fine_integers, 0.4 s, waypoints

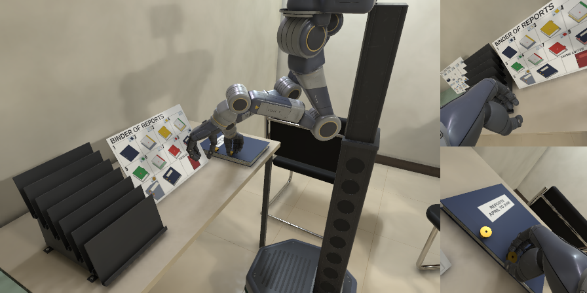R 417 -82 43, 0 0 -100, 11 -99 0, 17, tips 16 31 124, 21 63 125, 4 63 125, -13 59 121, -28 60 109. L 343 302 241, 0 0 -100, -97 -26 0, 20, tips 15 -29 124, 21 -64 126, 4 -64 125, -12 -65 122, -28 -67 109. Base. Camera -96 1077 739, 39 -80 -47, -90 -44 -1
41671,-8170,4345,31358,1788,17,1659,1646,3117,12372,2130,6269,12476,375,6282,12520,-1282,5861,12122,-2758,6040,10949,34329,30202,24059,24933,-19084,-19,1994,1507,-2943,12425,2099,-6425,12553,409,-6448,12533,-1250,-6497,12171,-2765,-6721,10916,0,0,0

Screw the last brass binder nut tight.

41562,-8250,4332,30889,5606,-3,2428,1561,2660,12315,2145,6649,12405,371,6765,12486,-1283,6278,12123,-2758,6580,10950,34319,30186,24055,24941,-19093,-36,1941,1511,-2975,12439,2096,-6473,12552,411,-6403,12550,-1251,-6493,12174,-2759,-6708,10914,1,-3,0
